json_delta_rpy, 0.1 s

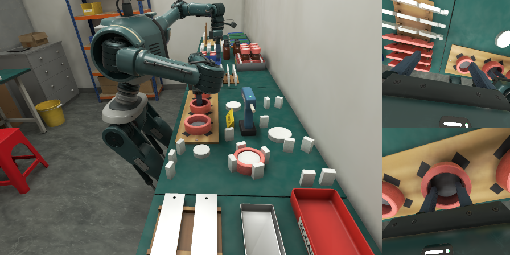R 283 24 43, 0 -1 -100, 2 -100 1, 42. L 373 309 207, 2 -1 -100, 1 -100 1, 110. Base. Camera 387 -942 513, -14 84 -52, 99 11 -8

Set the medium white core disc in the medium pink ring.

{"right": {"grip": 0.31}}
